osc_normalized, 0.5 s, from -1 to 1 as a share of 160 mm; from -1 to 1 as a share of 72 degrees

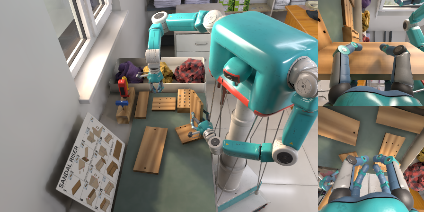R 370 -303 250, -1 -1 -100, -88 -47 1, 18, tips 0 -16 123, 15 0 123, 0 16 123, -16 0 123. L 232 -99 157, -13 -99 0, 70 -9 71, 56, tips 0 35 123, 35 0 123, 0 -35 123, -35 0 123. Base. Camera 755 663 1090, -27 -68 -68, -90 43 -7

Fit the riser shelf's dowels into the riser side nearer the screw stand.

[0.000, 0.000, 0.000, 0.000, 0.000, 0.000, 0.71, 0.000, 0.000, 0.000, 0.000, 0.000, 0.000, 0.000, 0.000, 0.000, 0.000, 0.000, 0.000, -0.014, -0.102, 0.001, 0.000, 0.000, 0.000, 0.11, 0.000, 0.000, 0.000, 0.000, 0.000, 0.000, 0.000, 0.000, 0.000, 0.000, 0.000, 0.000, 0.000, 0.000, 0.000]
